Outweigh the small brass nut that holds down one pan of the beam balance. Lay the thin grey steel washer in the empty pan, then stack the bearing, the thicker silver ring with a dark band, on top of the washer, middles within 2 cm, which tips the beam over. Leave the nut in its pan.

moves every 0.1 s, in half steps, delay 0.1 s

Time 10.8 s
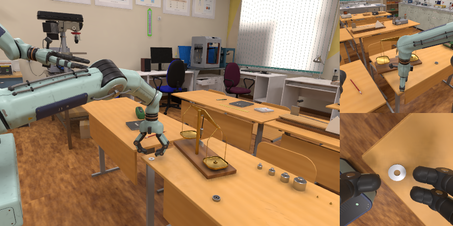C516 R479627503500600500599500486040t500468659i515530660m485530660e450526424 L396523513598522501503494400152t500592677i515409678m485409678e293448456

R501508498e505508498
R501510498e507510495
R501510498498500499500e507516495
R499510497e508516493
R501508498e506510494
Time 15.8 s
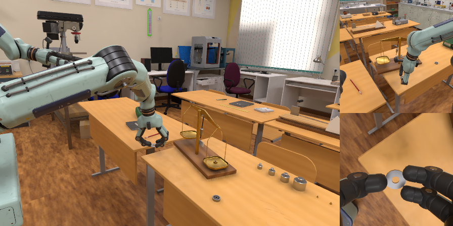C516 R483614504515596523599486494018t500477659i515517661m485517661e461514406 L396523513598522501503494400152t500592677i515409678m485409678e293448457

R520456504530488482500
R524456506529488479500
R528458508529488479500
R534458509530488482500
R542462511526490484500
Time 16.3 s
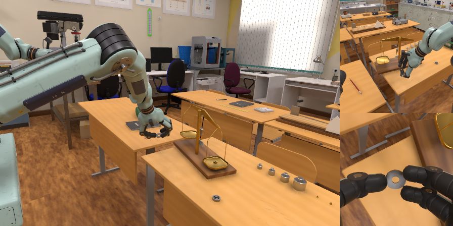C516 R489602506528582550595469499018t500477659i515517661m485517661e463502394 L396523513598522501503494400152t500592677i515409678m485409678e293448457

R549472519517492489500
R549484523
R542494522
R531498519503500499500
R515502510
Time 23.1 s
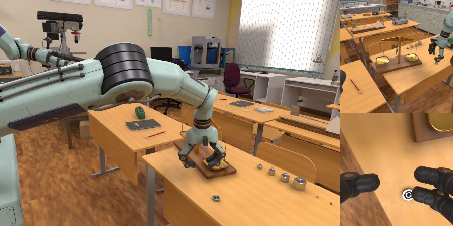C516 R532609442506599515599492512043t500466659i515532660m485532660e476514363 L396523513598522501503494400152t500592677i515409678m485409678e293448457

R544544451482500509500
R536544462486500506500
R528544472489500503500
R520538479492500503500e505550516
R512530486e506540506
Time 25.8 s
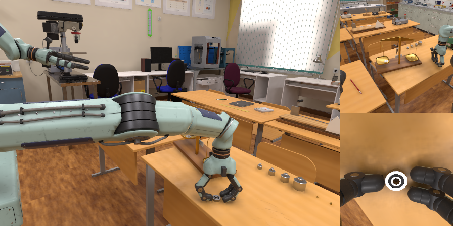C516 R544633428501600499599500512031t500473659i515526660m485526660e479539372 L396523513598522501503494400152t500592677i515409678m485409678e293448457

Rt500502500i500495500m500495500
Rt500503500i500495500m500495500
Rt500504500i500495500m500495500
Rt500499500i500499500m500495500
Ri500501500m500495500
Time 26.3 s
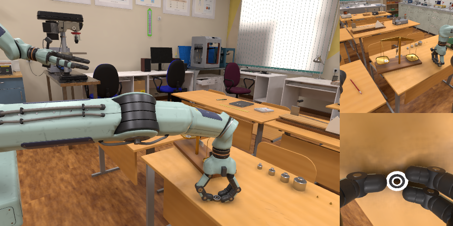C516 R544633428501600499599500512021t500476659i515520660m485519660e479539372 L396523513598522501503494400152t500592677i515409678m485409678e293448457

Rm500499500
Rt500503499i500498500
Rt500504498i500497499
Rt500504499m500499499
Rm500498499
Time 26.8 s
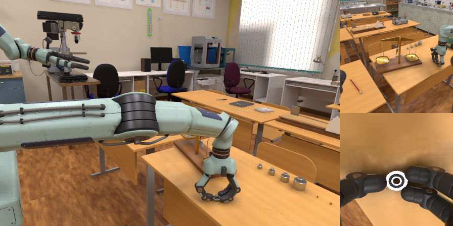C516 R544633428500600499599500512020t500476658i515520660m485517660e479539372 L396523513598522501503494400152t500592677i515409678m485409678e293448457

hold
Ri500497499
hold
R500496500
R500492500
R500486500
R500482500t500503499m500497499
R498476504i500497499
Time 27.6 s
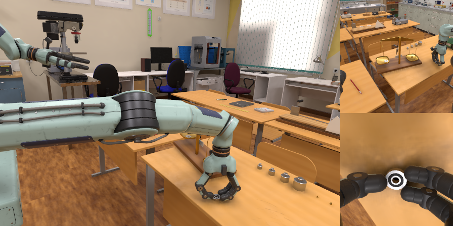C516 R544631428501600499599500512019t500477658i515519660m485517660e479538372 L397523513598522501503494400152t500592677i515409678m485409678e293448457

R495472509
R491462518503498499500
R485452528506498497500
R476444542512500495500
R466442557517500493500
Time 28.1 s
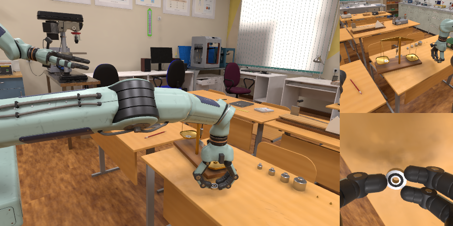C516 R542621433502600503599497513019t500477659i515519660m485517660e479531371 L397523513598522501503494400152t500592677i515409678m485409678e293448457

R456442567521500491500
R450446573524500488500
R446450576527500487500
R444456577529500488500
R442460576529500488500
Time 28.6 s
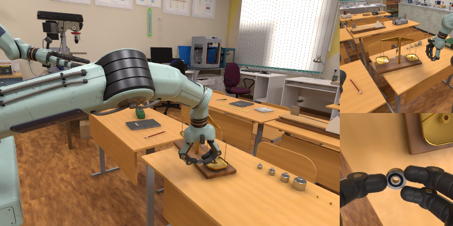C516 R529607452513596523598484511019t500477659i515519660m485517660e476516363 L396523513598522501503494400152t500592677i515409678m485409678e293448457

R441464577529498488500
R440468579529498488500
R439474581529500488500
R439478581529500488500
R441480582526500489500
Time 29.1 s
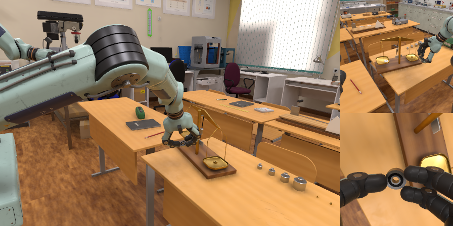C516 R513598474523585547596471505019t500477659i515519660m485517660e473506362 L397523513598522501503494400152t500592677i515409678m485409678e293448457

R443484583523500490500
R445488586521498491500
R452492590515498492500
R468496591
R486502586e496530568
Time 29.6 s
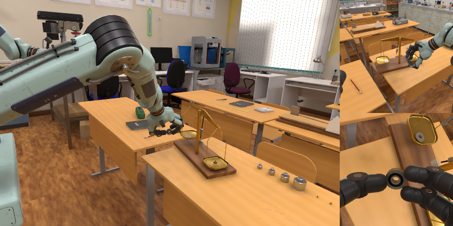C516 R499594497529574561593463501019t500477659i515519660m485517660e468501375 L396523513598522501503494400152t500592677i515409678m485409678e293448457

R505504573e500538556
R518506552
R523506534
R518504521
hold
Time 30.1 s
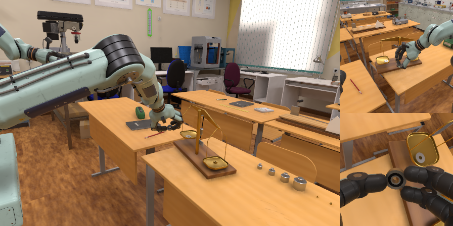C516 R501596513529574561593463500019t500477659i515519660m485517660e468509389 L397523513598522501503494400152t500592677i515409678m485409678e293448457

hold
R501498498
hold
hold
R506502506
R514504512
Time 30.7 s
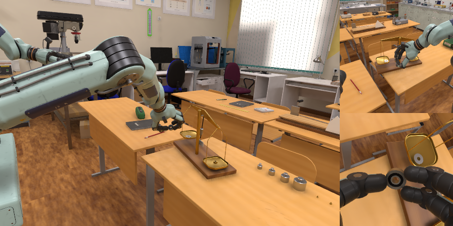C516 R502596513529573561593463500019t500477659i515519660m485517660e468510390 L397523513598522501503494400152t500592677i515409678m485409678e293448457

R520506517
R526504520501500498500
R528508524
R533512527
R536514530503502499500
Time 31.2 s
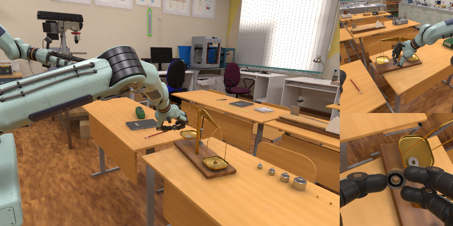C516 R508597518530573561593462500019t500477659i515519660m485517660e469516393 L396523513598522501503494400152t500592677i515409678m485409678e293448457

R538514531
R536518530
R537522529
R535522528
R532522526
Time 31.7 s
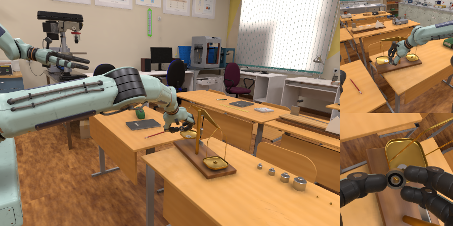C516 R518602526530573562593462500019t500477659i515519660m485517660e468530402 L396523513598522501503494400152t500592677i515409678m485409678e293448457

R527524521501500498500
R524522519
R519520515
R514516512
R510512507
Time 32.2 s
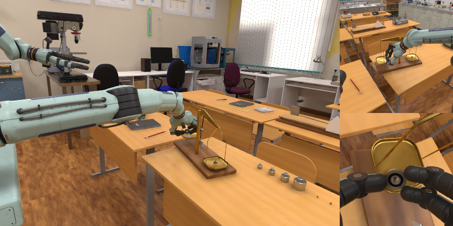C516 R525608531530573562593462500019t500477659i515519660m485517660e464542410 L397523513598522501503494400152t500592677i515409678m485409678e293448457

R506508506
R502506501
hold
hold
hold
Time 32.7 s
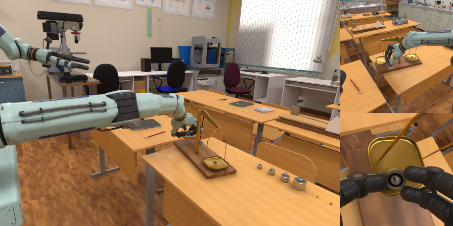C516 R526610532530572562592462499019t500477659i515519660m485517660e463545412 L396523513598522501503494400152t500592677i515409678m485409678e293448457

Ri500498499
Rt500501500i500499500m500499500
Rt500499500i500501500m500501500
hold
Rt500498500i500502500m500502500
Rt500497500i500504500m500506500
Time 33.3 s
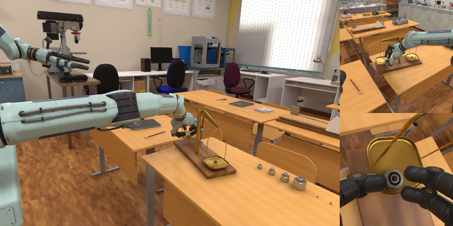C516 R526610532530572562592462499020t500476659i515519660m485517660e463545412 L396523513598522501503494400152t500592677i515409678m485409678e293448457

Rt500497500i500506500m500507500
Rt500499500m500506500
hold
Ri500501500
R500498500
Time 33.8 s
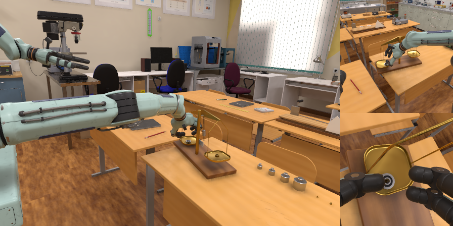C516 R526610532530572562592462499029t500473659i515525660m485525660e463545412 L396523513598522501503494400152t500592677i515409678m485409678e293448457

R496492498
R492484494
R484478487
R476474481
R467468473
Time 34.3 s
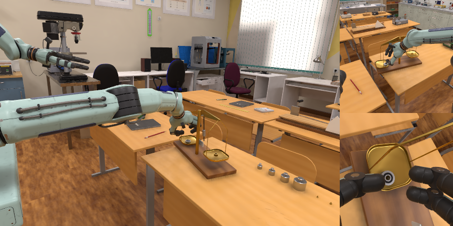C516 R523607531531572562592462499029t500474659i515525660m485525660e465541409 L397523513598522501503494400152t500592677i515409678m485409678e293448457

R460466468
R451466460
R443468454
R437470449
R435476448
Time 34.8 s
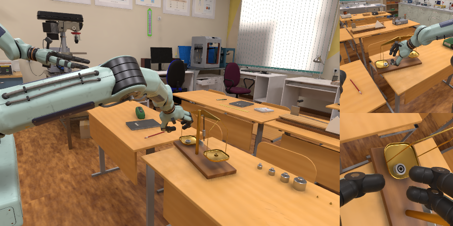C516 R511598520531572562592461499029t500474659i515525660m485525660e468521397 L397523513598522501503494400152t500592677i515409678m485409678e293448457

R443480450
R452482454
R463484458e497464462
R471484464
R481488472
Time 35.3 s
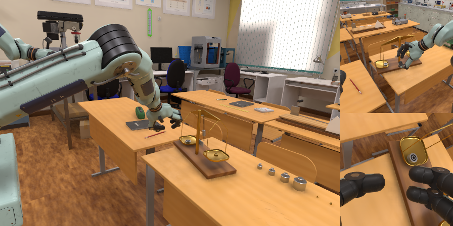C516 R498593508531572562592461499029t500474659i515525660m485525660e466504386 L396523513598522501503494400152t500592677i515409678m485409678e293448457

R488490480
R494494490
hold
hold
hold
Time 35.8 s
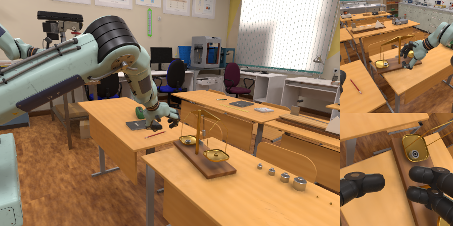C516 R496591504530572562592462499029t500474659i515525660m485525660e466501382 L396523513598522501503494400152t500592677i515409678m485409678e293448457

hold
hold
hold
hold
hold
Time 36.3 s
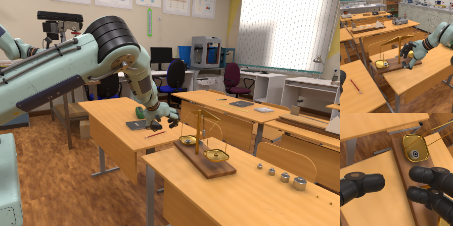C516 R496591504530572562592462499029t500474659i515525660m485525660e466501382 L396523513598522501503494400152t500592677i515409678m485409678e293448456

hold
hold
hold
hold
hold
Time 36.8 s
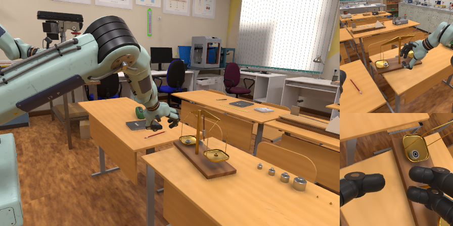C516 R496591504530572562592462499029t500474659i515525660m485525660e466501382 L396523513598522501503494400152t500592677i515409678m485409678e293448456

done
